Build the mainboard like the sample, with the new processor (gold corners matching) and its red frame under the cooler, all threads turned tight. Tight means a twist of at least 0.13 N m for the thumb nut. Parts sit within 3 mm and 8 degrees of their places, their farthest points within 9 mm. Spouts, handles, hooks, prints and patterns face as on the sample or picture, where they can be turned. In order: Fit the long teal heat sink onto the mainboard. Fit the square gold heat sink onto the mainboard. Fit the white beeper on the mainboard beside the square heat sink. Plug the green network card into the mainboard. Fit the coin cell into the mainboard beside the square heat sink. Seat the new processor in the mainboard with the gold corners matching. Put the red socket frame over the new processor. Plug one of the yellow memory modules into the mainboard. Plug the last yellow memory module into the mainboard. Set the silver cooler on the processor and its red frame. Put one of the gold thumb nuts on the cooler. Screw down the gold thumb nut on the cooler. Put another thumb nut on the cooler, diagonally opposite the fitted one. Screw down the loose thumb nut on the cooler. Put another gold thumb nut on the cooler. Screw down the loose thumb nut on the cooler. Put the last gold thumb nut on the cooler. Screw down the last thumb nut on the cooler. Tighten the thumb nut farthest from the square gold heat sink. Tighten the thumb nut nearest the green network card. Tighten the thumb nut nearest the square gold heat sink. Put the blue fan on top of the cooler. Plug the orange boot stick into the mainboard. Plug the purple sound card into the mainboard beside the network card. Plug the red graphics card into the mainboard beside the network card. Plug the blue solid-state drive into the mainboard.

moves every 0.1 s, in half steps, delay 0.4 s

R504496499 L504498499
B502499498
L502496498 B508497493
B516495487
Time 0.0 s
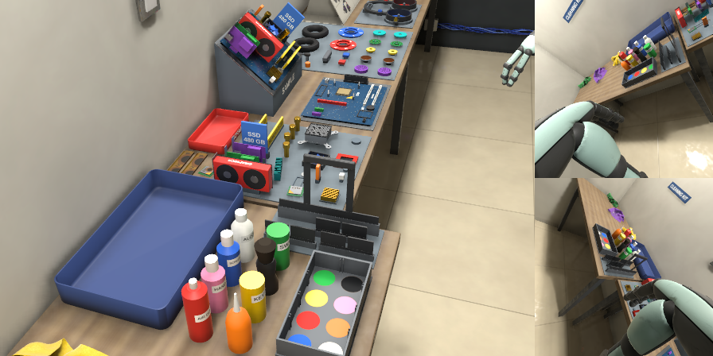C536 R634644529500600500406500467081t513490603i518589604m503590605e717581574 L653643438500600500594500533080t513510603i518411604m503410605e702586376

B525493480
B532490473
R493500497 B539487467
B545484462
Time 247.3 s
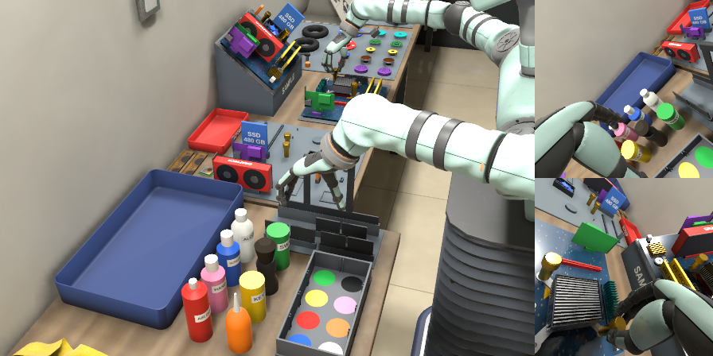C536 R545697660501600500405501470012t512526604i520550605m505551605e632650639 L512654441506600498594494466080t513510603i518411604m503410605e591609388

R497496500501610501500
R499494501501610501500
R499494501503610500500t505515495m500494497
R499496501503610500500t504513496i498495498m500495498
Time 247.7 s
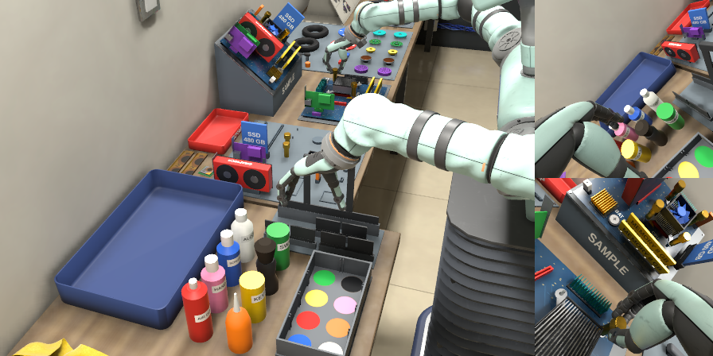C536 R545697660501600500412501548010t511528604i520550605m505551605e637642639 L512654440506600498594494466080t513510603i518411604m503410605e591609388

R499496501503608500500t501506498i499498499m500498499
R500494503503606500500t499500500i500501500m500501500
R501494501504572498500t500499500m500501500
R500494500504528498500t501499500i501502500m500502500
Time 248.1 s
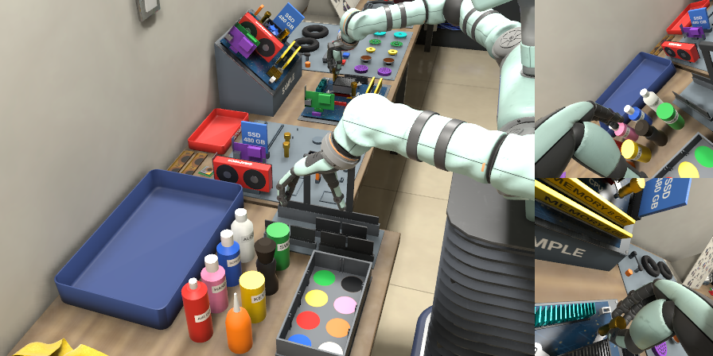C536 R544697660500600498476502597010t512527604i521550605m505550605e625644637 L512654440506600498594494466080t513510603i518411604m503410605e591609388

Rt501498500i500503500m500502500
Rt501497500i500504500m500504500
Rt500497500
R501496499500498500500i500503500
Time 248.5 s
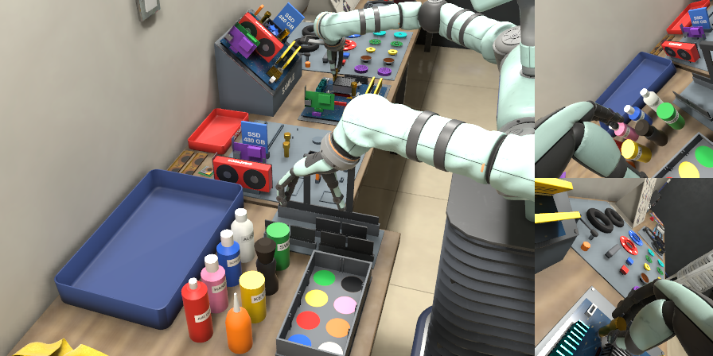C536 R544697660500600499544501590013t510525604i520551605m505552605e608645631 L512655440506600498594494466080t513510603i518411604m503410605e591609388

R501498499500464500500t501499500
R503498500500420500500
R503496500499398501500i500501500
R504496498499394501500m501501500
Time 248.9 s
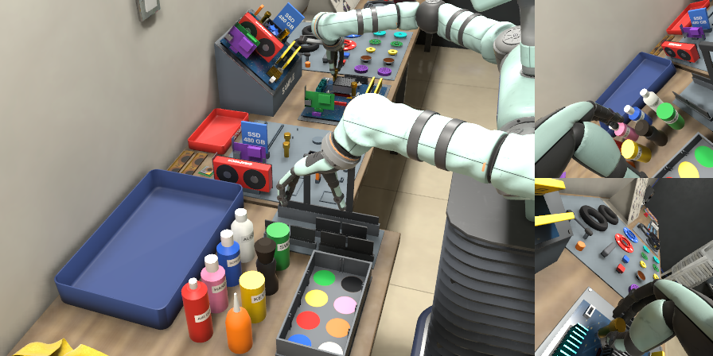C536 R544697660500600500547500588020t511523604i520554605m505556605e608645631 L513654440506600498594494466080t513510603i518411604m503410605e591609388

R504496498500392500500e576486519
R501496499500390500500
R501496499499392501500
R503496497499392501500
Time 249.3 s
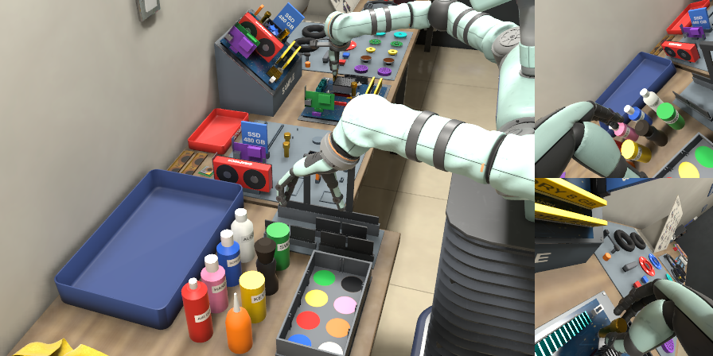C536 R544697660500600500499500600022t512522604i521556605m505557605e620646636 L512654440506600498594494466080t513510603i518411604m503410605e591609388

R503496500499392501500
R503496503499392501500t500502500m500499500
R503496503497394503500t500505500i499497500m500495500
R503496500497394503500
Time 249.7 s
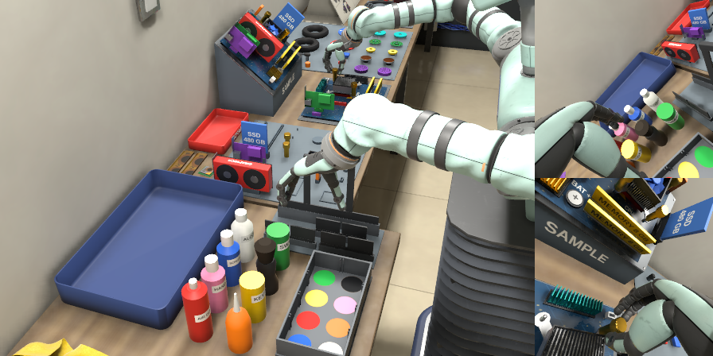C536 R544697660501600500426501568023t512522604i521556605m506557605e635643639 L512654440506600498594494466080t513510603i518411604m503410605e591609388

R501496499499392501500t500504500i500497500m500495500
R501496499500396500500t501500500i500497500m500495500
R501496496500464500500t500499500i500497501m500495500
R501496496501552499500i500497501m499500500
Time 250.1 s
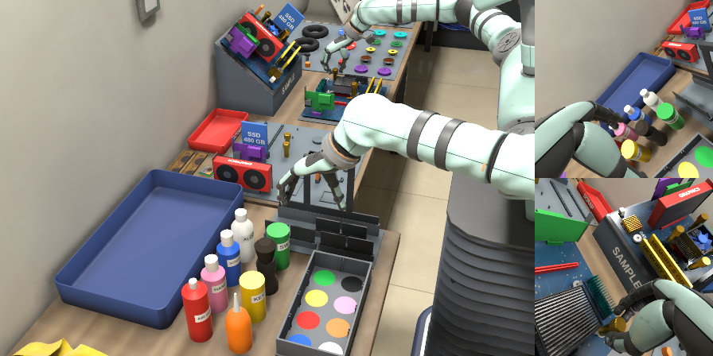C536 R545697660501600500400501493020t512523604i520556605m506556605e636647639 L512654440506600498594494466080t513510603i518411604m503410605e591609388

R504496498501596499500i500496500m500502500e586468523
R504496498501606501500i500494500
R501498499501608501500t500501500i500496500m500499500
R499498499501608501500t501507498i499496498m500495498
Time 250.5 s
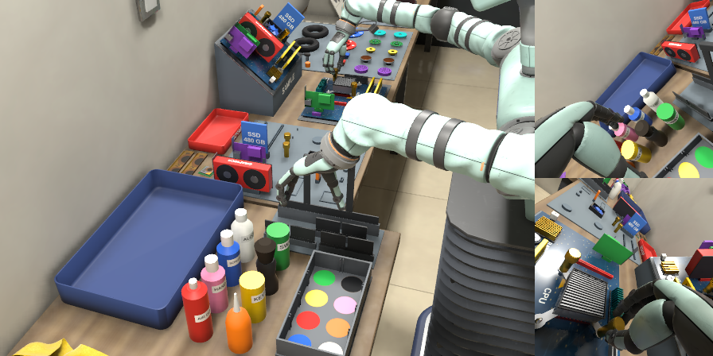C536 R544697660500600499421499438015t513524605i520552605m506550605e622653636 L512655441506600498594494466080t513510603i518411604m503410605e591609388

R499498499500608500500t501513496i498495497m499492497
R501496501500608503500t502517495i498493497m499491496
R500496503503610503500t502515495m499491496
R502496504501610501500
